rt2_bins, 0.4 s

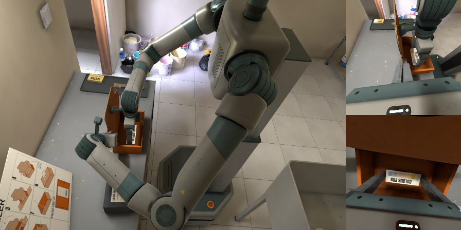R 457 34 18, 0 -1 -100, 0 -100 1, 128. L 540 133 148, -8 -71 -70, -99 0 11, 2. Base. Camera 363 722 1012, -10 -64 -76, -99 1 12

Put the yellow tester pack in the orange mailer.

0 128 128 137 128 128 128 0 128 128 128 128 128 128 255 128 128 128
